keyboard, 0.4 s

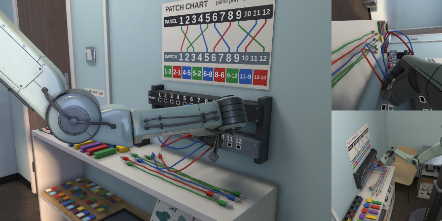R 152 287 866, 45 64 62, -72 -15 67, 1, tips 18 42 148, 22 70 150, 9 54 75, -13 51 67. Base. Camera 411, 0 20 98, 100 0 0

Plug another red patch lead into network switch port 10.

> d1 f1 w1 k1 e4 j1 x1
